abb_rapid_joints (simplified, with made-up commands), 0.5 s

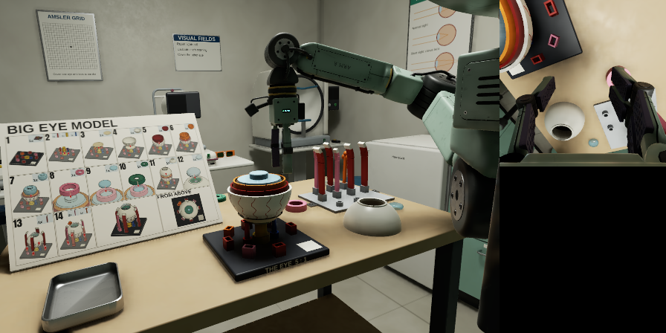R joints 36 108 -65 109 -64 106 1, 605 157 144, -1 0 -100, 98 -19 -1, 72. Torso joints 581. Base. Camera -59 412 282, 95 -25 -20, -26 -96 -4
MoveAbsJ [36.4,108.0,-65.4,108.7,-63.5,105.9,1.1], v10, fine, tool0;
g_MoveTo 72.1;
Set_torso [581.4];
Set_base [0.0,0.0,0.0];

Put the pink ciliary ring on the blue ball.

MoveAbsJ [42.0,103.1,-74.6,106.6,-72.8,100.6,-15.9], v300, fine, tool0;
Set_base [0.0,0.1,0.0];
